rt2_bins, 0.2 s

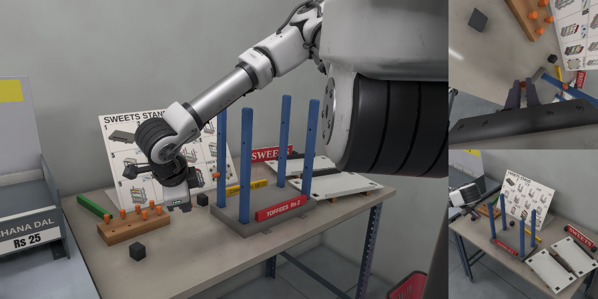R 676 -24 120, 37 -42 -83, 79 -33 52, 12. Base. Camera 106 278 457, 77 -56 -31, -58 -81 1

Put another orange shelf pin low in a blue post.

0 117 113 130 106 146 137 255 128 128 128
